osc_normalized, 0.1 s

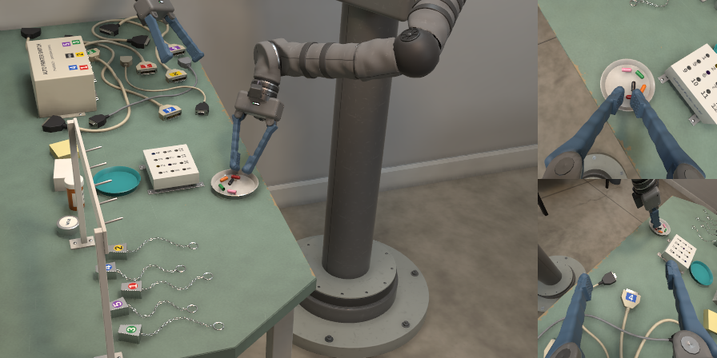R 453 -241 147, 14 77 -62, 92 13 38, 124. L 597 65 34, 63 16 -76, 26 -97 0, 12. Camera 1866 1102 1128, -66 -50 -57, -62 79 3

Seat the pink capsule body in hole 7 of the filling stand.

[0.000, 0.000, 0.000, 0.000, 0.000, 0.000, -1.00, 0.004, 0.006, 0.020, 0.000, 0.000, 0.000, 0.81]
